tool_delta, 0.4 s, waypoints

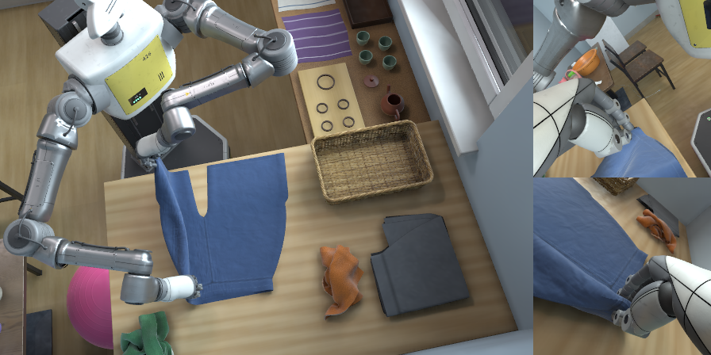R -306 1462 230, -7 100 -1, 98 7 18, 2, tips 18 45 133, 24 63 135, 6 64 135, -11 59 132. L -407 1334 623, -6 100 -1, 98 6 19, 0, tips 19 -50 132, 26 -61 136, 7 -60 135, -11 -54 131. Base. Camera 1534, -3 92 38, 100 4 0

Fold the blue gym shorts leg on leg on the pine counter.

R500521478506500500498t501514494i499489496m500495498r500500500 L500549473502501500500t501487495i496516494m500506497r500500500 B500500500
